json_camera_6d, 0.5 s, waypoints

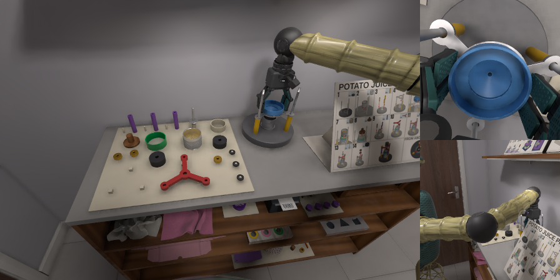R 246 -132 756, 0 75 66, -99 8 -10, 85. Base. Head -3 41. Camera 526, 0 -75 -66
{"arm": {"position": [0.246, -0.132, 0.756], "rotation": [0.128, 0.651, -0.749, -0.992, 0.081, -0.098], "gripper": 0.085}, "base": [0.000, 0.000, 0.000], "head": [-0.049, 0.719]}

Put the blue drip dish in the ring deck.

{"arm": {"position": [0.245, -0.132, 0.756], "rotation": [0.128, 0.652, -0.748, -0.992, 0.081, -0.099], "gripper": 0.099}, "base": [0.000, 0.000, 0.000], "head": [-0.049, 0.718]}
